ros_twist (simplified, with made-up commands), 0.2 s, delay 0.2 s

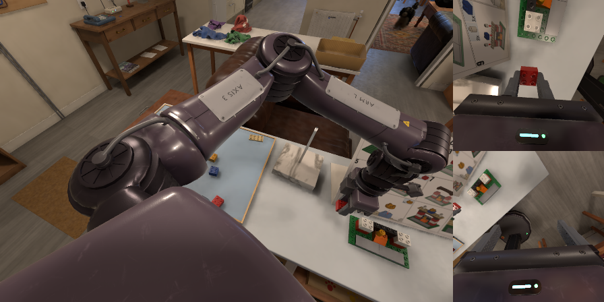R 472 -304 352, 3 -1 -100, -10 -100 1, 110. L 515 40 99, 0 0 -100, -85 -53 0, 30. Base. Head 54 50. Camera 102 61 633, 37 52 -77, 81 -59 0

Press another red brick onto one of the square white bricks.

right_twist: {linear: {x: 0.000, y: -0.004, z: -0.001}, angular: {x: 0.01, y: 0.00, z: 0.00}}
right_gripper: {position: 0.110}
left_twist: {linear: {x: 0.085, y: -0.141, z: -0.021}, angular: {x: 0.02, y: 0.00, z: -0.11}}
left_gripper: {position: 0.021}
cmd_vel: {linear: {x: 0.000, y: 0.000}, angular: {z: 0.00}}
head: {pan: 0.00, tilt: 0.00}
